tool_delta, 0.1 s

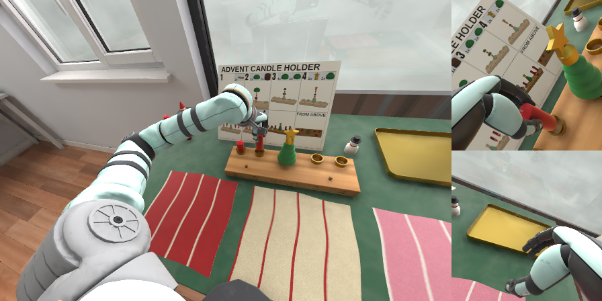R 526 342 120, -27 94 21, 61 0 79, 49, tips 13 8 105, 18 70 105, 3 70 105. L 54 388 415, 1 100 0, -61 0 -79, 19, tips 13 -23 104, 18 -54 105, 3 -54 105. Base. Head 40 36. Camera 510, -11 72 68, 99 16 0

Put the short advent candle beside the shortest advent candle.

R500500500500500500501t500500500i500500500m500499500 L500500503500500500485t501487496i499509497m500505498 B500500500
